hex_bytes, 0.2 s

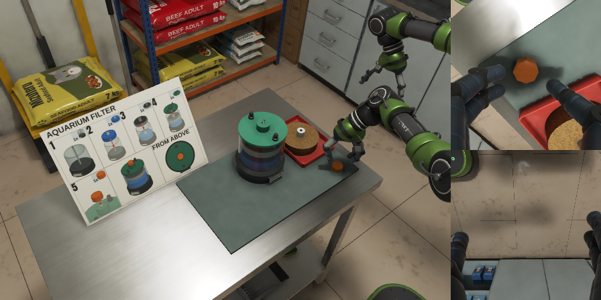R 545 829 1042, 0 100 0, -65 0 76, 126, tips 0 -75 146, 12 74 147, -12 74 147. L 365 896 787, 0 100 0, -100 0 3, 45, tips 0 32 146, 12 -31 147, -12 -30 147. Base. Camera 966, 0 74 67, 100 0 0

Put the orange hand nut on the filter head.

8008008008008008000008008008008008008008008008007E280393E800800800A43800800800800800800800800800800800800
